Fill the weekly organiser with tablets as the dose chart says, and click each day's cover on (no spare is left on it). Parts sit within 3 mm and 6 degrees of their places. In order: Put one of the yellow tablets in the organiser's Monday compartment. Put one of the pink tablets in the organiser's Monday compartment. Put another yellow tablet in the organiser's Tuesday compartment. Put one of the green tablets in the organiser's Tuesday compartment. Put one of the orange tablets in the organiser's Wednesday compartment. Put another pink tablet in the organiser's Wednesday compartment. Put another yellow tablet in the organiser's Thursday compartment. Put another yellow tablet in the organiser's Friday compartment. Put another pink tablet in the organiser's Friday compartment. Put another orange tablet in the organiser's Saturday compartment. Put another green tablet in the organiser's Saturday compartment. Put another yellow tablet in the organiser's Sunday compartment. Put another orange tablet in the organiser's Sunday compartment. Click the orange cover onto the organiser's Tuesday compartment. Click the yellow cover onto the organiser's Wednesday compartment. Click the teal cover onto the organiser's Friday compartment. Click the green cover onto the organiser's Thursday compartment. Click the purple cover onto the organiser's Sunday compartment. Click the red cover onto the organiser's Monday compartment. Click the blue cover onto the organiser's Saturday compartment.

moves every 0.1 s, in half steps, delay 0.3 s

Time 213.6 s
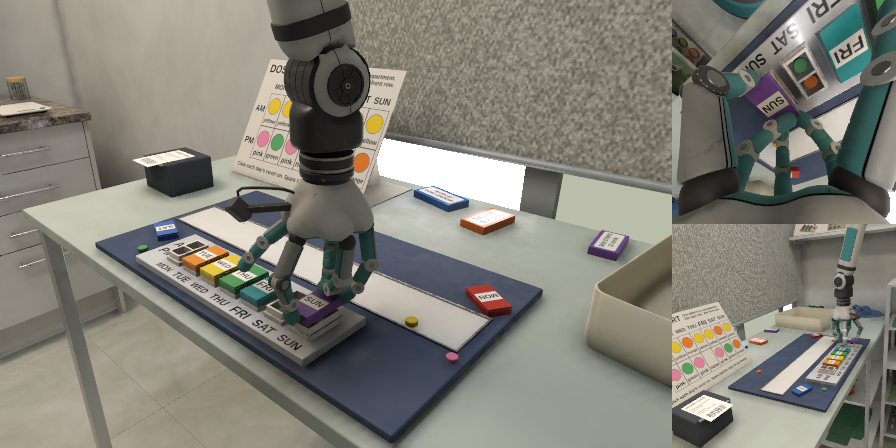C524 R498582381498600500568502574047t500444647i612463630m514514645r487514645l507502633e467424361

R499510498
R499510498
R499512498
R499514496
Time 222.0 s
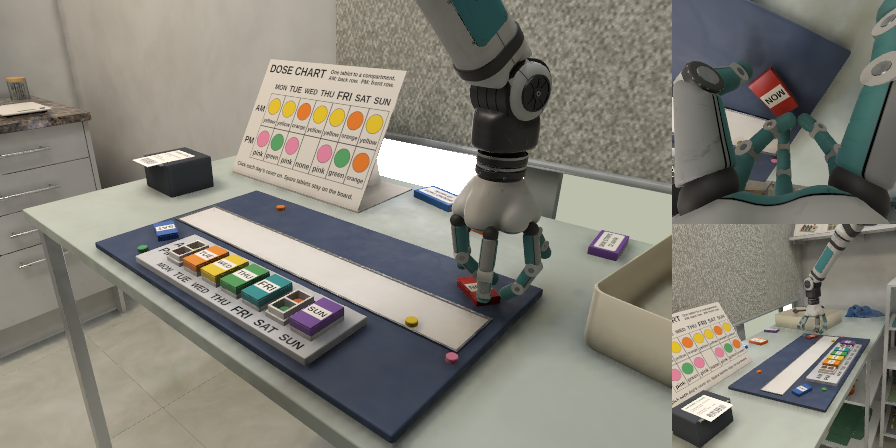C524 R550587396500600498525498403064t500434646i612463630m516522647r484521646l506502634e483456362

hold
hold
hold
Rt500515501m498496500r503497501
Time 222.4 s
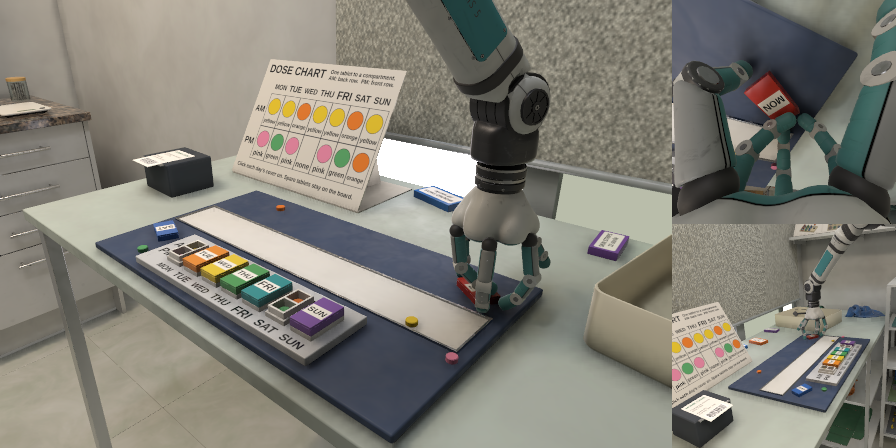C524 R550590396500600498525498403064t500434646i612463630m516522647r484521646l506502634e483458362

hold
Rt500512500m498497500
hold
Rt500505499m498498499r501498499
Rt500506499m497496498r502496498
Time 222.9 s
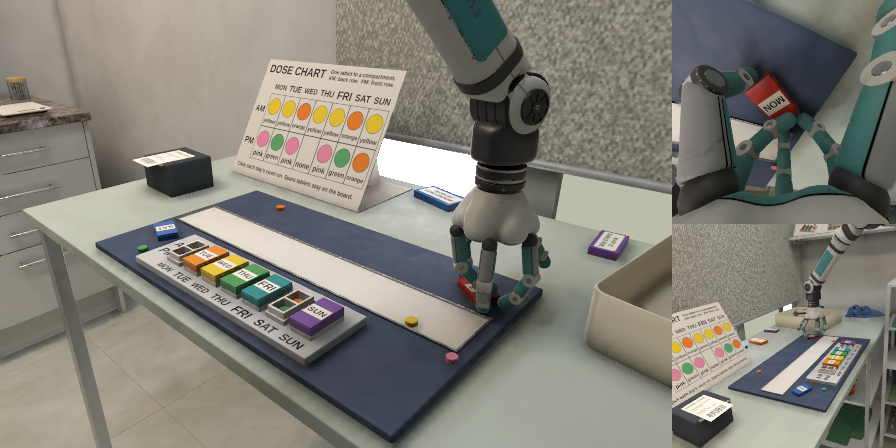C524 R550590396500600498525498403052t500446647i612463630m514519647r486520647l506502634e483458362

Rt500508499m497495498r502495497
Rt500509498m497494497r502494496
Rm497493497r502493496
Rt500510498m497493496
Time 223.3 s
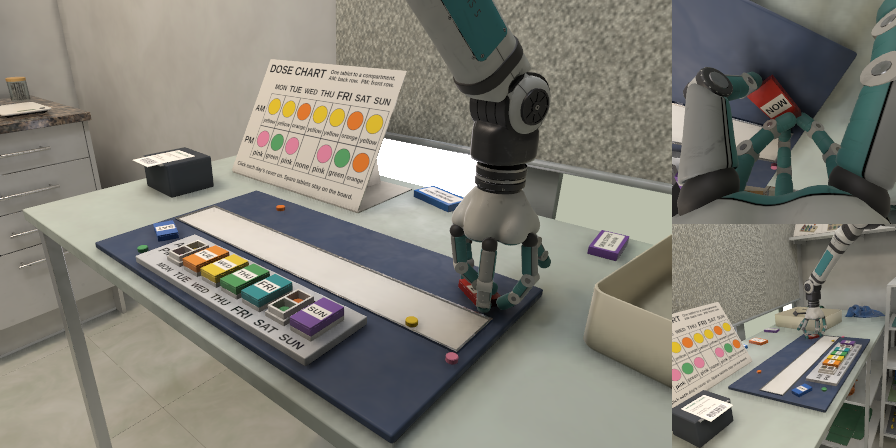C524 R550590396500600498525498403050t500448647i612463630m513519647r487519647l506502634e483458362

hold
hold
R497478499
R494458500
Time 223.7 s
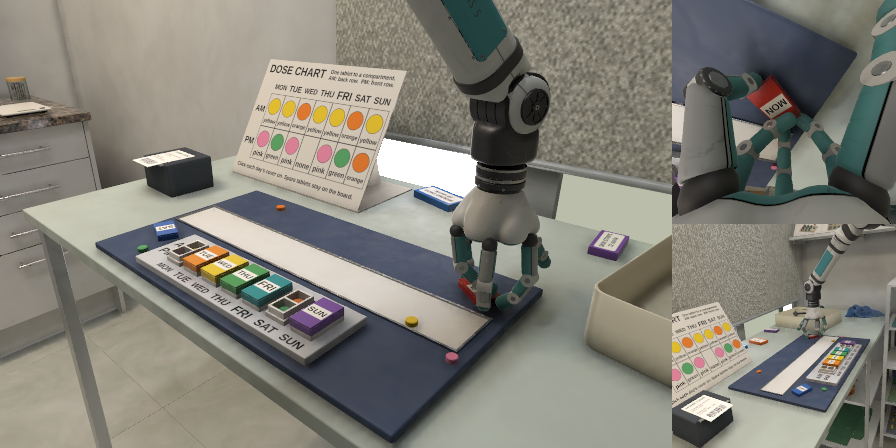C524 R550590396500600498525498403049t500448646i612463630m512518646r487518646l506502634e483458362

R474442505500496500500
R451440512500488500500
R427458521500470500500
R407484527500452500500
